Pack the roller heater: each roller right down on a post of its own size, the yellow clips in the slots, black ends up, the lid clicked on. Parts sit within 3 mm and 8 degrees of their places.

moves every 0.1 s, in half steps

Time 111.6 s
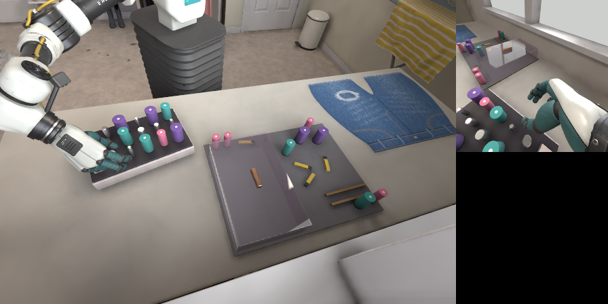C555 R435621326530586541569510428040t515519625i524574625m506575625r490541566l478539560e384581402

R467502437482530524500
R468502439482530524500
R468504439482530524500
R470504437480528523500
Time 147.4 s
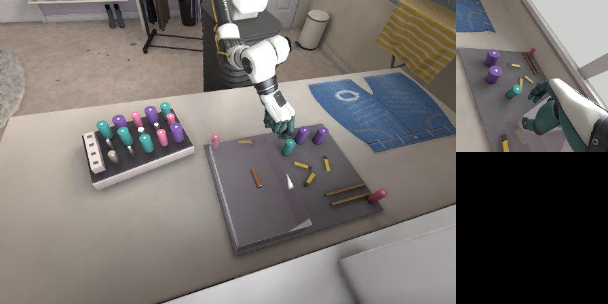C555 R549626360499600496575498434040t515520624i524574625m506575625r490540566l478539559e513611446

R593532490507526498500
R563532491504518498500
R532524496501510498500
R511512499
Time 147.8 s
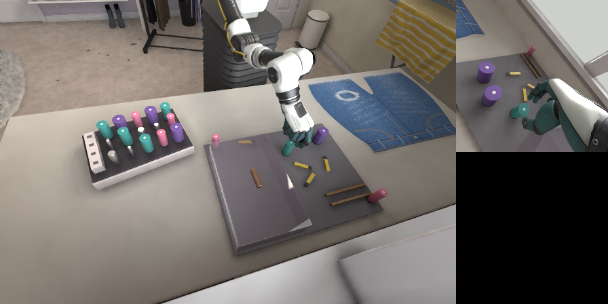C555 R562632358500600500566500425040t515520624i524574625m506575625r490540566l478539559e523607448

hold
R500498503
hold
hold
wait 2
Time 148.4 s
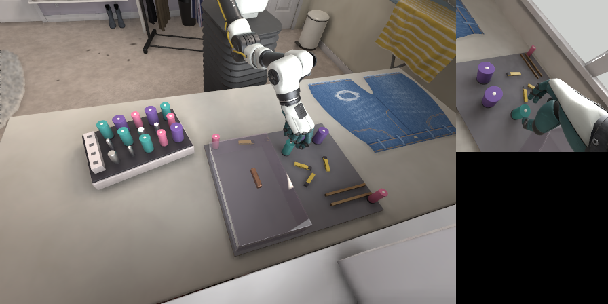C555 R563633358501600500566500425040t515520624i524574625m506575625r490540566l478539559e524607448

R500520503
R500542503
R499556504
R500546503t500506500i500494500m500494500
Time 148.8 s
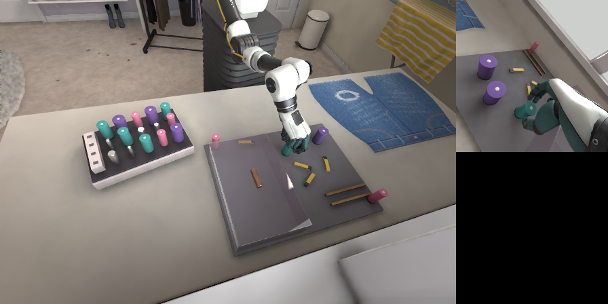C555 R563641358500600500566500425040t515520624i524574625m506574625r490540566l478539559e523609449

R500526503t500504500i500498500m500498500
R500512503t501517497i499492499m500492498r500501498l501500499
Rt500503500i500495500m500495500r500501500l501500500
Rt499502500r500500501
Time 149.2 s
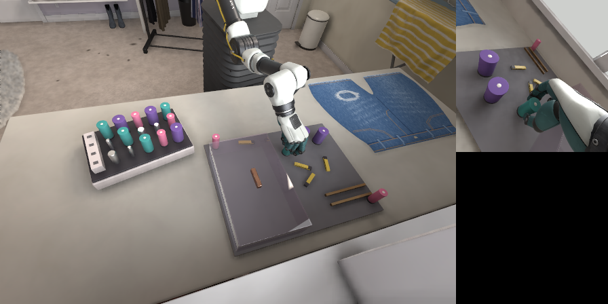C555 R563644358501600500566500425026t515527624i523569626m506568625r490541565l479539559e523610450

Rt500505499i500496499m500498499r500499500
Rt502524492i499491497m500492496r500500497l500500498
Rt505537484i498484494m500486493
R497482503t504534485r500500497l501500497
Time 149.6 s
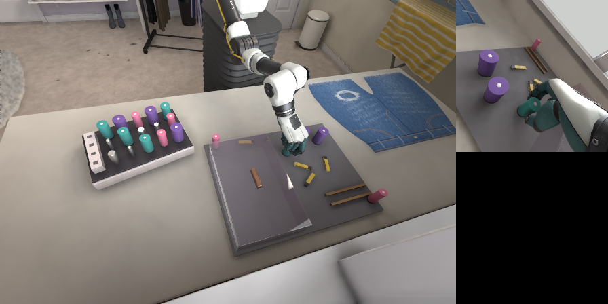C555 R563644358501600500566500425023t515530623i524568625m506567624r490540563l479539557e523610450

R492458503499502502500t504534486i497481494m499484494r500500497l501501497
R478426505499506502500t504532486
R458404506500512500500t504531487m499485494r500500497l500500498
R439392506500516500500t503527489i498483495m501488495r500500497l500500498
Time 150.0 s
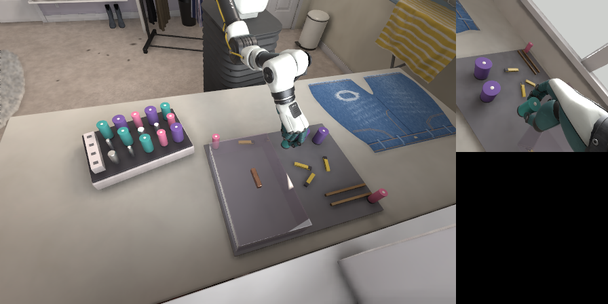C555 R557631359500600500562500421022t515530623i523569625m505566624r490540560l479540554e521610449

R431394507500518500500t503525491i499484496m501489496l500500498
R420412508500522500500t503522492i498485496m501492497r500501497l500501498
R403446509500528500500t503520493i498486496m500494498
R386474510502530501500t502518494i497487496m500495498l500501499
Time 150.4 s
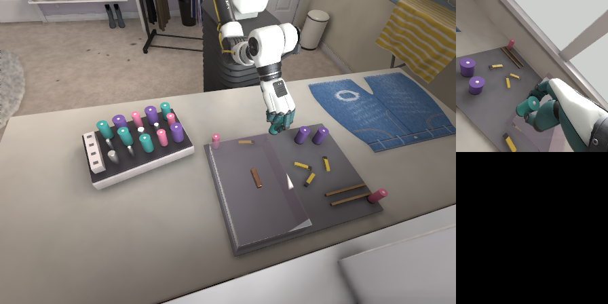C555 R541617360501600499549499413021t515531623i524569626m506565624r491541557l479541552e515610446

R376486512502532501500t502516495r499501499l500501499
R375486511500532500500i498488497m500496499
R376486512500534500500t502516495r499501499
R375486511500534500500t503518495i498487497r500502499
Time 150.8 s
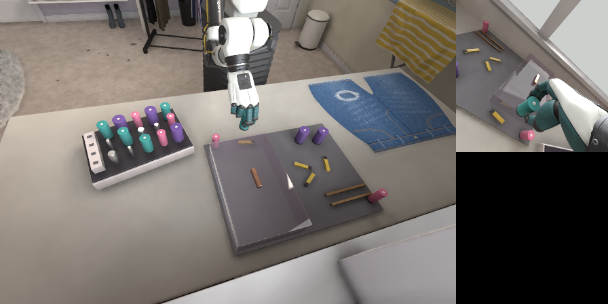C555 R517615362501600499529499404022t515530623i524569625m506565624r490542556l478542551e498615446

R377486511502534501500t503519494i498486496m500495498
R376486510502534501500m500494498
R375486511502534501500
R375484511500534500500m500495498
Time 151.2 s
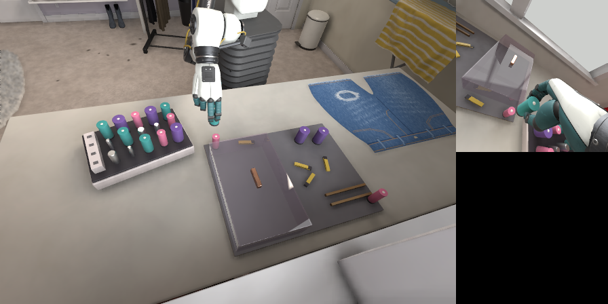C555 R493613363500600500507500400021t516530624i524569625m506564624r490543556l478542551e478615447

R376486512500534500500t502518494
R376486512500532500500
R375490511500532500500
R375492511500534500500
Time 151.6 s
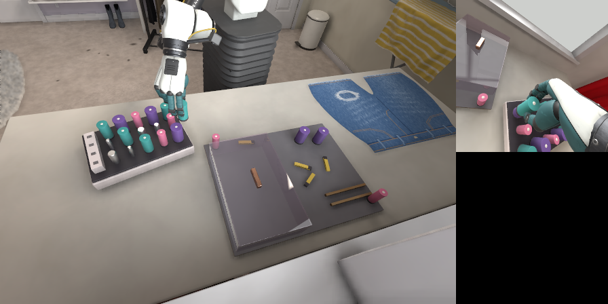C555 R469612365500600500485500401021t515530624i524569625m506564624r490543556l478542551e454609452

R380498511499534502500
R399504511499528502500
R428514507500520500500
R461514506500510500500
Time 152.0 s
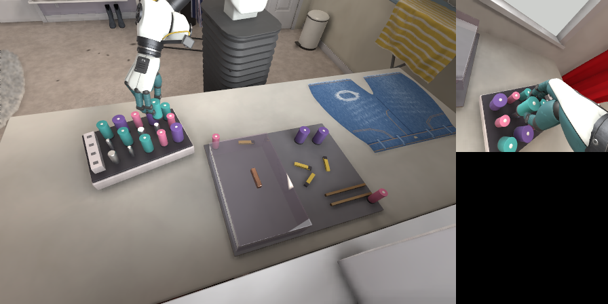C555 R451614366500600500468500405021t515530624i524569625m506564624r490543556l478542551e436599460

R485508503
hold
hold
R502496504
hold
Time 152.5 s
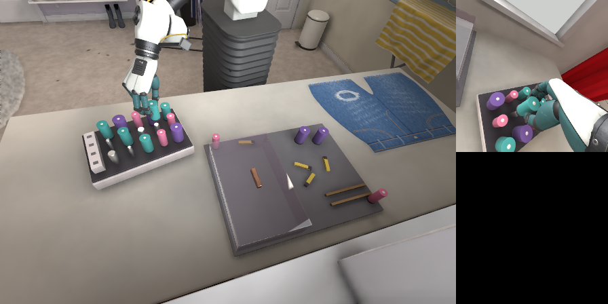C555 R450615366500600500468500405021t515530624i524569625m506564624r490543556l478542551e434597461

hold
hold
R495510506494502500500
R492526509492502501500t503518494m501496499
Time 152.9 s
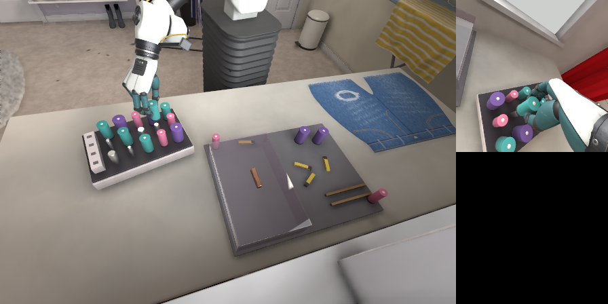C555 R450615366500600499468499405021t515530624i524569625m506564624r490543556l478542551e432596462

R494540510493500499500
R499544507
R502554504
R503558503t502513496i498489497m500497499
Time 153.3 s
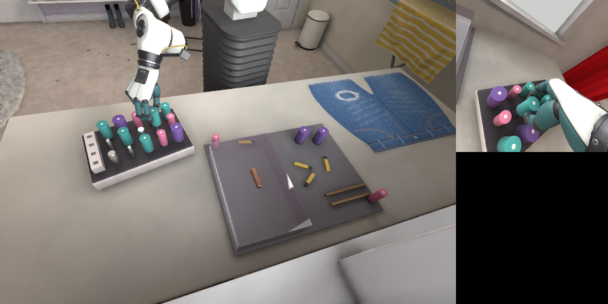C555 R449624367500600496468496406022t516530624i524569625m506565624r490543556l478542551e427594468

R503554503t501505499i499496499m500499500
R503540503t500499500i500501500m500501500
R502520504
R502506504
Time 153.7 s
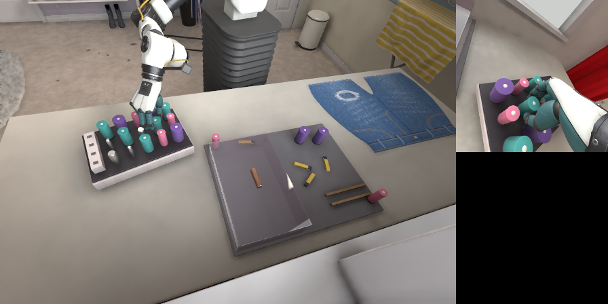C555 R449633367500600496467496406025t515529624i524571626m506566625r490543556l478542551e430600469

hold
hold
Ri500498500m500499500
hold
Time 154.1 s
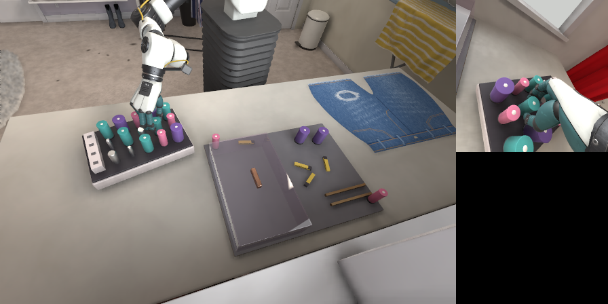C555 R449633368500600496467496406025t515529624i524571626m506567625r490543556l478542551e430600469

Rt500493500i499504500m500505500r500499502l500499502
R502494501t500491500m500507500r500498506l501497503
Ri499504499m500507500r500499504l500498505
R500492503t500497500i500499499m500503500r500497504l500499503
